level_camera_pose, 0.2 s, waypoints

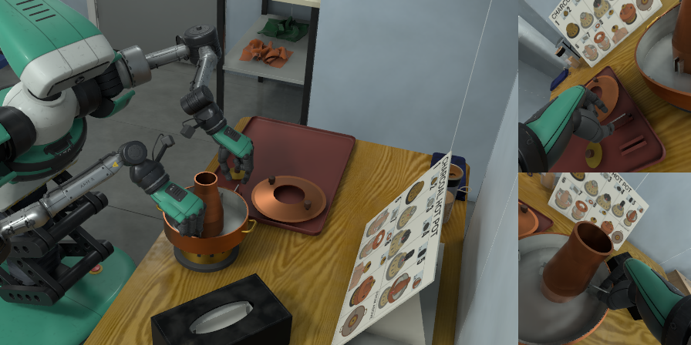R -100 905 1015, 12 99 -2, 90 -12 -42, 0, tips 15 38 124, 17 51 125, 6 45 62, -10 43 56, -22 42 50. L -13 941 1274, 4 100 -1, -95 4 32, 13, tips 15 -27 124, 16 -67 126, 6 -43 74, -10 -40 66, -21 -39 59. Base. Camera 1017, 3 59 81, 100 -5 0
R475726504512599498590488458000t500500500i500500500m500500500r500500500l500500500 L497735569504600499405504532013t500500500i500500500m500500500r500500500l500500500 B500500500

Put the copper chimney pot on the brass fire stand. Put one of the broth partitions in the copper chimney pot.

Rt501508497i501493497 L497737569504600498405505532010t500496500i500503500
